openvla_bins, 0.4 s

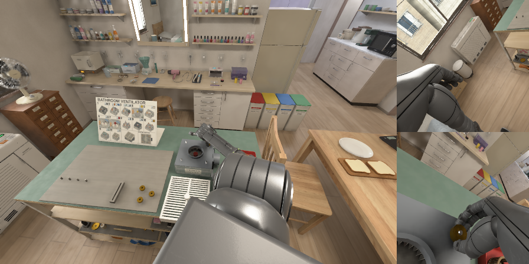R 60 69 901, 0 74 67, 45 -60 66, 18, tips 8 24 104, 21 54 105, 4 55 105, -9 36 47, -18 35 43. L -487 448 4, 0 74 67, 89 31 -35, 81, tips 13 10 103, 18 -89 104, 3 -90 105, -11 -90 102, -24 -88 86. Base. Head -62 42. Camera 757, 0 -74 -67

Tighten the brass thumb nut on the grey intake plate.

128 128 128 128 128 128 59 114 104 138 131 139 132 128 140 133 128 128 128 128 128 128 128 128 128 128 128 128 255 128 128 128 128 128 128 128 128 128 128 128 128 128 128 128 128 128 128 128 128
